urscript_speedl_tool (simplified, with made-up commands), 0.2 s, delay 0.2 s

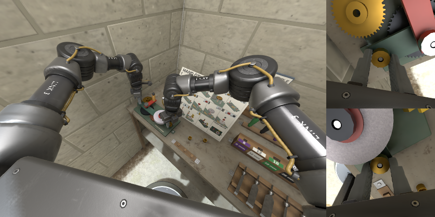R 43 554 353, 0 100 0, 87 0 49, 28. L -164 554 549, 0 100 0, 11 0 -99, 27. Base. Camera 622, 0 76 65, 100 0 0

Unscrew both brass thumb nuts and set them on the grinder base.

right: speedl(in_tool([0.004, 0.010, 0.000, 0.00, 0.00, -1.95]), a=5)
right: rq_move(255)
left: speedl(in_tool([0.003, -0.003, 0.000, 0.02, -0.02, -1.95]), a=5)
left: rq_move(255)
set_base([0.000, 0.000, 0.00])
